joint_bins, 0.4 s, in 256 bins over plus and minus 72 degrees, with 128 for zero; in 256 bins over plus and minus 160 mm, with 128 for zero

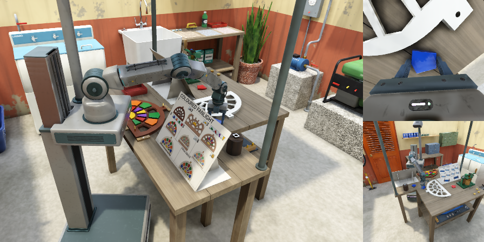R joints -9 76 33 61 -42 53 -26, 657 273 16, 1 -1 -100, 95 -31 1, 66. Torso joints 615. Base. Camera 421 -1107 870, 2 85 -53, 100 0 3

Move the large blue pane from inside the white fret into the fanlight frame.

128 111 128 149 132 125 142 128 128 128 128 128
